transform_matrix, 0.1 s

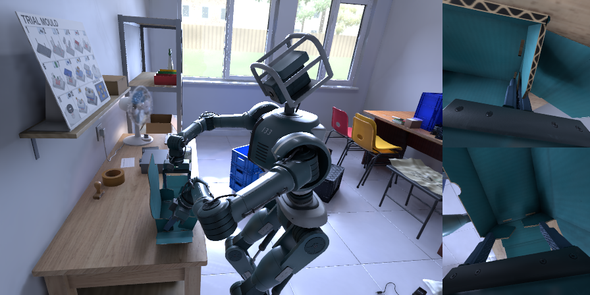R 449 -129 85, -2 1 -100, 100 1 -1, 94. L 471 88 33, 55 1 -84, -1 100 0, 3. Base. Camera 370 893 703, -10 -92 -38, -99 9 6
right matrix: -0.012 1.000 -0.015 0.449 1.000 0.012 0.005 -0.129 0.005 -0.015 -1.000 0.085; gripper: 0.094
left matrix: -0.838 -0.010 0.546 0.471 -0.008 1.000 0.006 0.088 -0.546 0.001 -0.838 0.033; gripper: 0.003
base: 0.000 0.000 0.000

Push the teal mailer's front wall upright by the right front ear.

right matrix: -0.011 1.000 -0.002 0.449 1.000 0.011 0.006 -0.129 0.006 -0.002 -1.000 0.077
left matrix: -0.844 -0.009 0.536 0.471 -0.003 1.000 0.012 0.088 -0.536 0.008 -0.844 0.029; gripper: 0.004
